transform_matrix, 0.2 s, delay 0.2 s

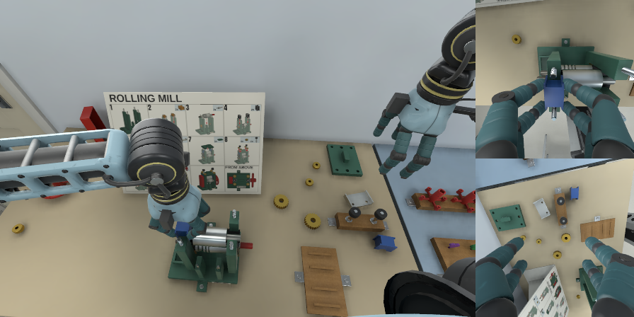R 332 -399 1130, 0 0 -100, -87 50 0, 83, tips 19 -50 131, 19 50 131, -19 50 131, -19 -50 131. L 338 29 1034, 0 3 -100, -36 -93 -3, 19, tips 19 17 130, 19 -19 131, -19 -18 131, -19 17 131. Base. Camera 125 -22 1484, 60 -17 -78, -28 -96 0
right matrix: -0.500 -0.866 0.002 0.332 -0.866 0.500 0.004 -0.399 -0.005 0.000 -1.000 1.130; gripper: 0.083; thumb: 0.019 -0.050 0.131; index: 0.019 0.050 0.131; middle: -0.019 0.050 0.131; ring: -0.019 -0.050 0.131
left matrix: 0.931 -0.364 0.000 0.338 -0.364 -0.931 0.027 0.029 -0.010 -0.025 -1.000 1.034; gripper: 0.019; thumb: 0.019 0.017 0.130; index: 0.019 -0.019 0.131; middle: -0.019 -0.018 0.131; ring: -0.019 0.017 0.131
base: 0.000 0.000 0.000

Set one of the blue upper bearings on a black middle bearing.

right gripper: 0.084
left matrix: 0.932 -0.363 0.002 0.337 -0.363 -0.931 0.026 0.030 -0.008 -0.025 -1.000 1.011; gripper: 0.004; thumb: 0.019 -0.017 0.111; index: 0.019 0.030 0.088; middle: -0.019 0.030 0.090; ring: -0.019 -0.029 0.093
